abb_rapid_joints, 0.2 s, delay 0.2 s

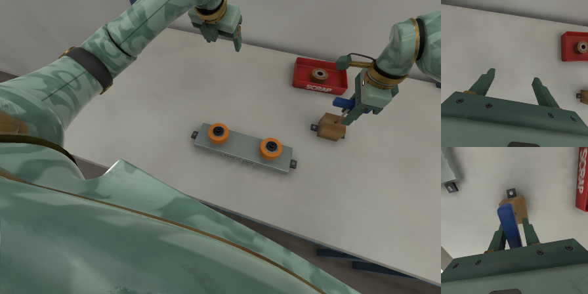R joints 91 19 -93 67 -126 102 97, 574 -125 931, -2 -2 -100, 99 17 -3, 33. L joints 59 40 -39 106 87 -123 -96, 574 263 1023, 48 3 -88, 4 -100 -1, 79. Torso joints 332. Base. Camera 125 31 1349, 41 22 -88, 47 -88 0
T_ROB_R: MoveAbsJ [90.6,19.1,-92.6,67.1,-125.5,102.4,96.8], vmax, fine, tool0;
T_ROB_R: g_MoveTo 32.9;
T_ROB_L: MoveAbsJ [59.4,39.6,-38.6,105.9,86.8,-123.0,-95.9], vmax, fine, tool0;
T_ROB_L: g_MoveTo 79.3;
Set_torso [332.2];
Set_base [0.0,0.0,0.0];

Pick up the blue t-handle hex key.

T_ROB_R: MoveAbsJ [90.4,19.2,-92.6,67.2,-125.5,102.1,96.8], vmax, fine, tool0;
T_ROB_R: g_MoveTo 0.0;
Set_base [0.0,0.1,0.0];
